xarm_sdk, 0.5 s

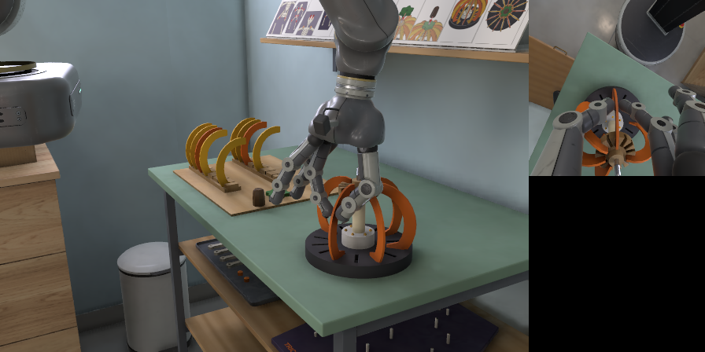R 538 -31 114, -16 0 -99, -61 79 10, 5, tips 0 -16 175, 30 94 176, 0 13 178, -30 94 177. Base. Camera 232 -800 414, 23 93 -29, 97 -25 -3
arm.set_servo_cartesian([538.4, -31.1, 113.6, 174.2, -7.6, -141.6])
arm.set_gripper_position(30)
arm.move_thumb(0.0, -15.8, 175.4)
arm.move_index(30.3, 93.9, 176.0)
arm.move_middle(0.0, 12.9, 177.9)
arm.move_ring(-30.3, 94.3, 176.6)
base.move(0.0, 0.0, 0.0)

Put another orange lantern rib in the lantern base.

arm.set_servo_cartesian([540.6, -30.2, 130.1, 174.2, -7.5, -141.6])
arm.set_gripper_position(62)
arm.move_thumb(0.0, -17.8, 175.3)
arm.move_index(30.3, 120.4, 160.0)
arm.move_middle(0.0, 15.9, 177.9)
arm.move_ring(-30.3, 120.7, 160.5)
